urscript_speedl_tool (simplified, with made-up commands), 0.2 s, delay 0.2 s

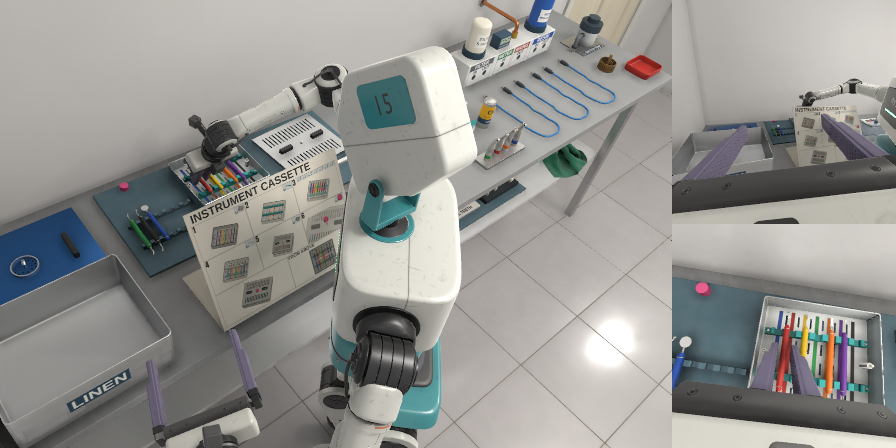R -247 1187 1237, -29 89 35, 77 0 64, 22. L -134 896 516, -34 7 94, 91 -22 34, 128. Base. Camera 2093, 8 73 68, 99 -11 0

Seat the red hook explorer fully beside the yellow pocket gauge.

right: speedl(in_tool([0.014, 0.002, -0.025, 0.00, 0.00, 0.00]), a=5)
right: rq_move(241)
left: speedl(in_tool([0.000, 0.000, 0.000, 0.00, 0.00, 0.00]), a=5)
left: rq_move(0)
set_base([0.000, 0.000, 0.00])
